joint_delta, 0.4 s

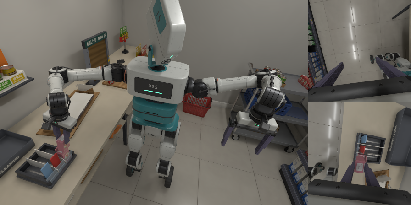R joints 93 60 -83 104 -96 107 -138, 447 -364 195, 0 -21 -98, 0 -98 21, 35. L joints 13 111 6 110 116 -100 21, 326 441 307, 0 0 -100, 0 -100 0, 128. Torso joints 368. Base. Camera 854 158 851, -78 -16 -60, -25 97 7

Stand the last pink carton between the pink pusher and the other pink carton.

R486554499486476475431498 L499501501500501500501500 B500500500
